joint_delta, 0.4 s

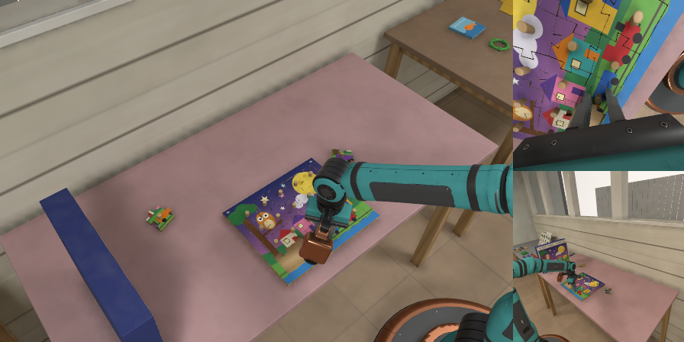R joints -28 -7 125 0 61 -106, 487 225 28, 0 0 -100, -72 -69 0, 26. Camera -29 746 1099, 56 -33 -76, -51 -86 0

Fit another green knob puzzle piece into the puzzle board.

R499498488500515503500
